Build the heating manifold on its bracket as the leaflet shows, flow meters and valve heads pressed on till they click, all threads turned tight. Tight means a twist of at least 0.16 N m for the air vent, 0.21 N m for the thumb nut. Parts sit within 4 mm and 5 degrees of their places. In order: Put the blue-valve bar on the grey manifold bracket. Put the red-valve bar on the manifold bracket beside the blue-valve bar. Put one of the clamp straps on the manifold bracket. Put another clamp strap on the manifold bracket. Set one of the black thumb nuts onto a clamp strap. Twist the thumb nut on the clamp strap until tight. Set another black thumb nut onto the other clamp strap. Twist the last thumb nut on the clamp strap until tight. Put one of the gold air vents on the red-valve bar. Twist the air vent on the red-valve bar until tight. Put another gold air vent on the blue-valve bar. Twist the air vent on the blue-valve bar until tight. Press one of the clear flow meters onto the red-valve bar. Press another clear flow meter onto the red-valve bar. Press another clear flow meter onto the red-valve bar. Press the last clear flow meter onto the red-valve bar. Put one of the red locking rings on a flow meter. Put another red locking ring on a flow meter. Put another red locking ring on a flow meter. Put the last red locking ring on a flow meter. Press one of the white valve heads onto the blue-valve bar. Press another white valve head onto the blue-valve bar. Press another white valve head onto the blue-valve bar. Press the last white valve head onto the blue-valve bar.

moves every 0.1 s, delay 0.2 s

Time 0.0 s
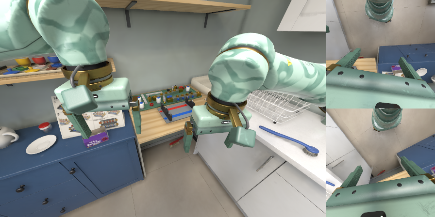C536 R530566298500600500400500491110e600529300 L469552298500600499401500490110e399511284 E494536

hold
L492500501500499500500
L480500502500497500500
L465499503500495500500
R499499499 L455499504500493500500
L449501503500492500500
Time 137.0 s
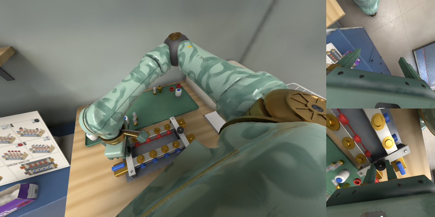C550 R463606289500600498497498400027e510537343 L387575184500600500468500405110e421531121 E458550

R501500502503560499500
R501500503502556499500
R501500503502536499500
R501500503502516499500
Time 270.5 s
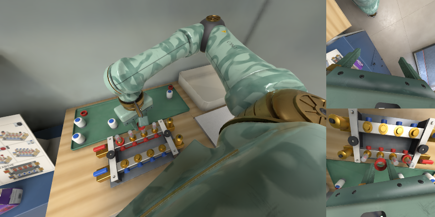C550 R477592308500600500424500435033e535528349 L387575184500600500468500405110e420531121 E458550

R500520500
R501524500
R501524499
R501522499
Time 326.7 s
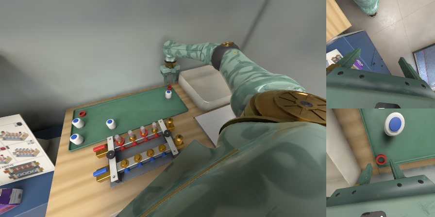C550 R510615404500600500407500464050e555546349 L387574184500600500468500405110e420531121 E458550

R500518500
R501511500
hold
R500500500
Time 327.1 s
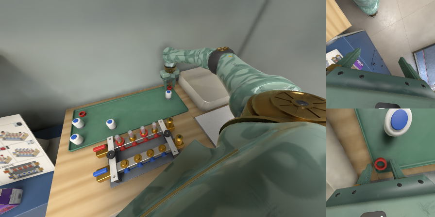C550 R510623404500600500407500464050e553549349 L387574184500600500468500405110e420531121 E458550

R500499499500500500497
hold
R500499500500500500497
hold
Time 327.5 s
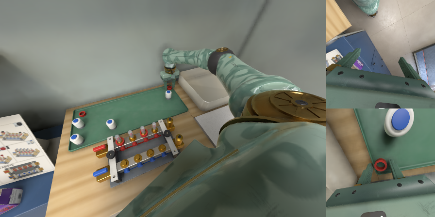C550 R510624404500600500407500464047e553550349 L387574184500600500468500405110e420531121 E458550

R500500500500500500497
hold
R500500500500500500497
hold
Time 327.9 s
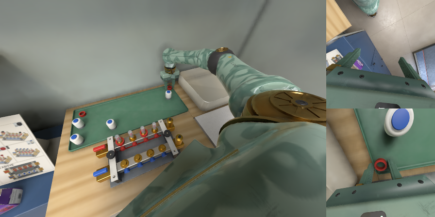C550 R510624404500600500407500464041e553550349 L387574184500600500468500405110e420531121 E458550

R500499499500500500497
hold
hold
hold
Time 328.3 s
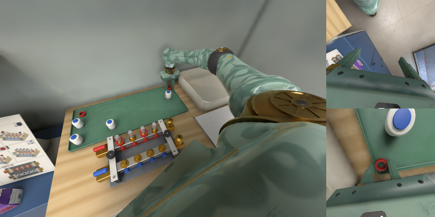C550 R510624404500600500407500464037e553550349 L387574184500600500468500405110e420531121 E458550

hold
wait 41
R500499500500500500513
hold
R500500500
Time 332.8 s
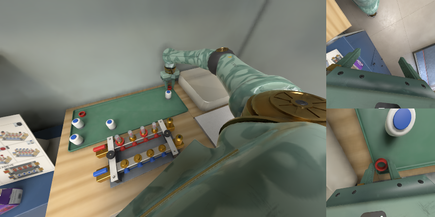C550 R510624404500600500407500464037e553550349 L387574184500600500468500405110e420531121 E458550

hold
R500495500
R500485500
R500479500
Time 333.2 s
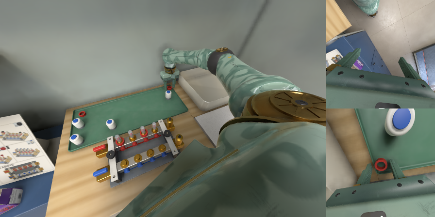C550 R510624404500600500407500464050e553550349 L387574184500600500468500405110e420531121 E458550

R501480499
R500485500
R500493500
hold
